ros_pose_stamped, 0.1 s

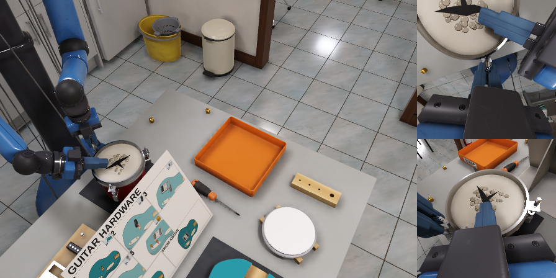R 559 70 154, 27 86 -44, 95 -30 0, 0. L 479 74 183, 0 0 -100, -17 -99 0, 8. Base. Camera 1319 -9 1100, -53 34 -78, 57 82 -3
right_pose: {position: {x: 0.5588, y: 0.0702, z: 0.1540}, orientation: {x: -0.684, y: -0.501, z: -0.428, w: 0.313}}
right_gripper: {position: 0.0000}
left_pose: {position: {x: 0.4787, y: 0.0743, z: 0.1827}, orientation: {x: 0.996, y: -0.084, z: 0.002, w: 0.000}}
left_gripper: {position: 0.0076}
base: {forward: 0.0000, left: 0.0000, turn_left: 0.000}

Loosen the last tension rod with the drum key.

right_pose: {position: {x: 0.5575, y: 0.0702, z: 0.1478}, orientation: {x: -0.688, y: -0.502, z: -0.421, w: 0.311}}
left_pose: {position: {x: 0.4790, y: 0.0742, z: 0.1824}, orientation: {x: 0.987, y: 0.162, z: -0.003, w: -0.003}}
left_gripper: {position: 0.0000}
base: {forward: -0.0001, left: 0.0001, turn_left: 0.000}
